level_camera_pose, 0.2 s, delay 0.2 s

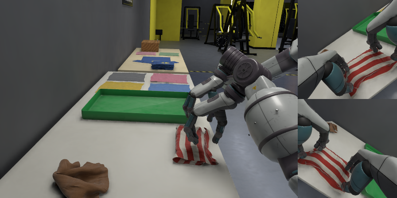R 217 384 933, 3 100 -4, -100 3 1, 45, tips 21 26 153, 30 91 155, 6 91 155. L 198 385 764, 3 100 3, 99 -3 -17, 43, tips 21 -26 153, 30 -90 155, 6 -90 154. Base. Camera 465, 1 32 95, 100 -2 0
R554596483503600496400503501045t500500500i500500500m500500500 L549596441503600503599497483043t500500500i500500500m500500500 B500500500

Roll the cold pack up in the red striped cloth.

R547597482501599488400501500079t501481500i500518500m500518500 L543597444504599512598499482077t500519500i500482500m500482500
